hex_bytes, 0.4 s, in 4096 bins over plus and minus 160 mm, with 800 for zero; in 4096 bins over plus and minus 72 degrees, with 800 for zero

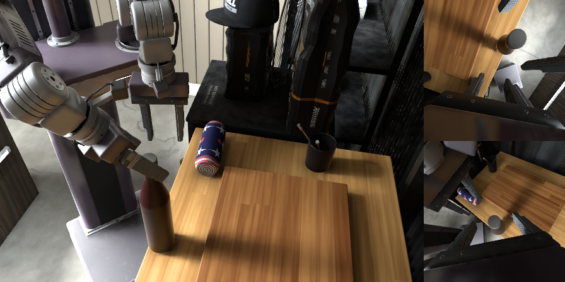R -127 520 516, 45 83 34, 60 0 -80, 96. L -102 546 618, 0 100 0, -100 0 3, 55. Camera 818, 0 68 74, 100 0 0

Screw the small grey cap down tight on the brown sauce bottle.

75F7F992F80D8937EE2028B08256AB7FF80080780A
